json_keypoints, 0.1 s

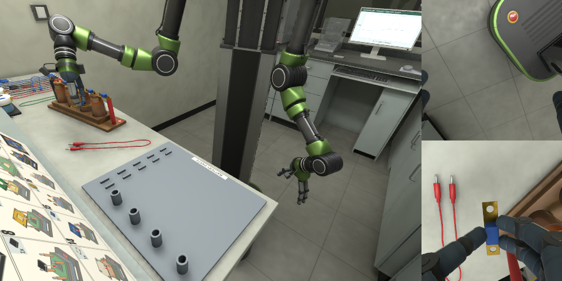R 396 -500 988, -1 1 -100, -76 -65 0, 9, tips 0 -13 145, 12 13 147, -12 13 146. L 166 315 674, -11 -10 -99, -69 -71 15, 126, tips 0 75 145, 12 -74 147, -12 -74 147. Base. Camera 915 192 1337, -79 -26 -56, -35 93 6
{"right": {"points": [397.0, -500.8, 1108.2, 407.5, -490.4, 988.2, 385.2, -509.4, 988.2], "thumb": [0.0, -13.2, 144.8], "index": [11.5, 13.2, 146.7], "middle": [-11.5, 13.1, 146.3]}, "left": {"points": [179.7, 326.9, 792.6, 115.8, 263.7, 684.6, 217.1, 366.7, 663.2], "thumb": [0.0, 75.2, 145.4], "index": [11.5, -74.1, 146.5], "middle": [-11.5, -74.1, 146.5]}, "base": [0.0, 0.0, 0.000]}

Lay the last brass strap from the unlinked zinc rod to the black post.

{"right": {"points": [367.8, -568.9, 1120.3, 375.0, -563.4, 1000.2, 357.6, -573.3, 1000.4], "thumb": [0.0, -5.2, 141.8], "index": [11.5, 5.3, 143.7], "middle": [-11.5, 6.2, 144.0]}, "left": {"points": [179.7, 327.0, 792.5, 115.8, 263.8, 684.5, 217.1, 366.9, 663.1]}, "base": [0.0, -0.1, 0.000]}
